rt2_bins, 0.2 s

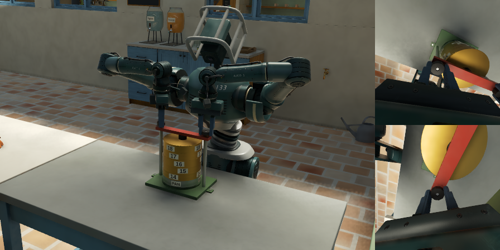R 345 -88 239, 1 -1 -100, 81 58 0, 31. L 343 108 239, -1 -1 -100, 20 -98 0, 29. Base. Camera 1578 701 727, -83 -45 -32, -49 87 3

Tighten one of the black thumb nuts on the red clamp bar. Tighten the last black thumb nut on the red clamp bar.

0 128 128 128 129 128 43 253 128 128 128 129 127 43 253 128 128 128
